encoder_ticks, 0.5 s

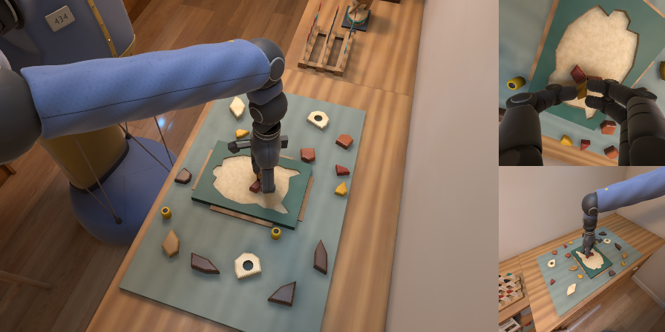R joints 112 26 -116 103 -70 16 39, 766 -98 69, 0 0 -100, -58 82 1, 11, tips 0 -18 159, 15 16 160, -15 16 160. Torso joints 612. Base. Camera 979 -578 893, -26 49 -83, 88 47 0
3323,2348,726,3215,1250,2227,2494,11,0,-18,159,15,16,160,-15,16,160,612,0,0,2048

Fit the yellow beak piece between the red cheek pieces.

3314,2346,724,3215,1252,2215,2502,0,0,-11,155,15,10,158,-15,11,158,612,0,0,2048
